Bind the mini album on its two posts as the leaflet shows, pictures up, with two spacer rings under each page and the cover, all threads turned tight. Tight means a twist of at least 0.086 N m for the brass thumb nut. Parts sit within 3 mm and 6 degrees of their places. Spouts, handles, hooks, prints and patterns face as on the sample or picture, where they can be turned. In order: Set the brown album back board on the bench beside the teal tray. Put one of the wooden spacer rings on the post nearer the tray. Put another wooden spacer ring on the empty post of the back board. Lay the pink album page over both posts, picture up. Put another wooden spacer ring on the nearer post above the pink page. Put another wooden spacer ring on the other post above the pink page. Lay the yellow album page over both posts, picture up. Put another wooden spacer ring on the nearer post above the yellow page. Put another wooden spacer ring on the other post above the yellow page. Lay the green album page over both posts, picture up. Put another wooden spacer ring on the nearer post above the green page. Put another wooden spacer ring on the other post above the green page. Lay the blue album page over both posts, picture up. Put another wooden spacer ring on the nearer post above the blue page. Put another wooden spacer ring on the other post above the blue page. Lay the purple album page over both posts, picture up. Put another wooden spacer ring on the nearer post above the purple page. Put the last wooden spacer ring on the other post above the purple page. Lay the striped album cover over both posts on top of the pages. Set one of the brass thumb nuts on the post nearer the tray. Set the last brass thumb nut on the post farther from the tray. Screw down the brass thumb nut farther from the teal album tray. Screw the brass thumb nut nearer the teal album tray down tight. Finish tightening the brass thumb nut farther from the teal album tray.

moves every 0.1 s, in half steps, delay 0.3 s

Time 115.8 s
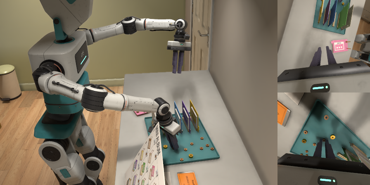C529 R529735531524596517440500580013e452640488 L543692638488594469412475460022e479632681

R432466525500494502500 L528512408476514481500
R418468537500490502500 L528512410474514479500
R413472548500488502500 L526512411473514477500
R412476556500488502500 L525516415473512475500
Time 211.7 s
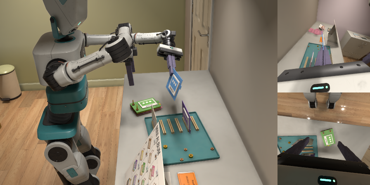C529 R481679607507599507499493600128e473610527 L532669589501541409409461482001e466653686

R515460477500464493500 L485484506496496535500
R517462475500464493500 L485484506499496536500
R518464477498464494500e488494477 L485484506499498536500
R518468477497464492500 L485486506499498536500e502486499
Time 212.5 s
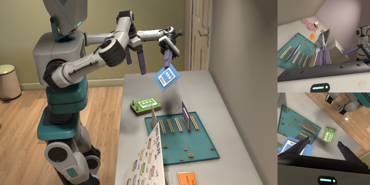C529 R488662596512599511446497584128e469608515 L525661592485533407444419480001e467650685

R522478479498464491500 L489502505502500526500
R524480482498464491500 L491508502502500516500
R524482482496464491500 L496512501502500509500
R525486484496466491500 L500508503501500504500
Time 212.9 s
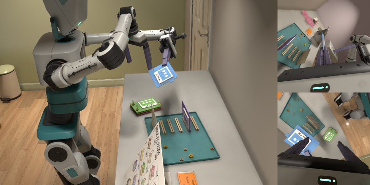C529 R492655592515598514425502566128e468609512 L522659594479529406467408479001e467649684

R524488485497466490500
R525490484497464490500
R528494484495464489500 L499500498
R531498487495466489500
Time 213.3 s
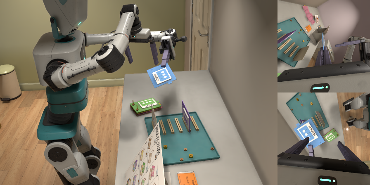C529 R498651588518597516410509543128e467611509 L521661594477528407476405478001e467650684

R530500490496466491500
R532506489495466489500
R533510491495466489500
R531514495496470491500
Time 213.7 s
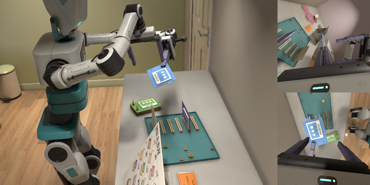C529 R504650585521596518403518517128e467613506 L521661594476528407476406478001e467650684

R528520497497476492500
R522522499498484494500
R513522501499492496500
R507514502
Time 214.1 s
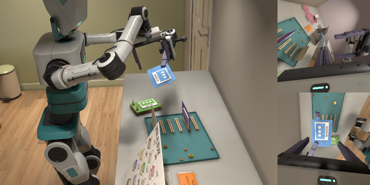C529 R511652583523595521403525492128e468617505 L521661594477528407476406478001e467650684

hold
hold
hold
R503514500500498500500e498498497
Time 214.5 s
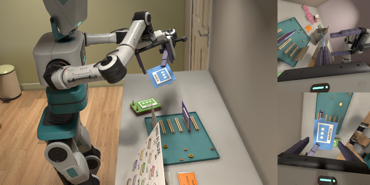C529 R514656583524595522405528484128e469619504 L521661594477528407476406478001e467650684

R507526502503498500500e500508493
R509532506
R509534506
R508528507
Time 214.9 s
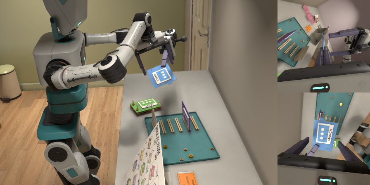C529 R515658583524595522405528483128e469619504 L521661594477528407476406478001e467650684

R505522506
R502512503
hold
hold
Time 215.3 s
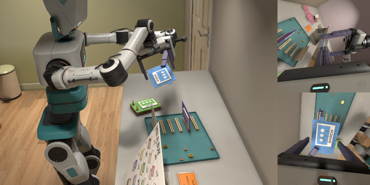C529 R516665585524594523405528484128e470623504 L521661594477528407476406478001e467650684

R500500500500500500478
hold
hold
hold
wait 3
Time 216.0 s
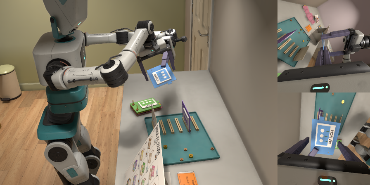C529 R517666585524594523405528484127e470623504 L521661594476528407476406478001e467650684

hold
L500500500498500501521
hold
L501500502500500500500
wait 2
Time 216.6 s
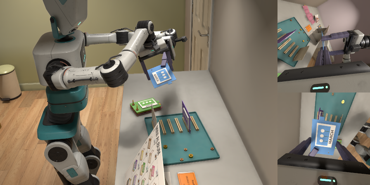C529 R517666585524594523405528484109e470623504 L521661594476527407476405478001e467650684

hold
L502498506
L505494521
R498502507500498500500 L511488542
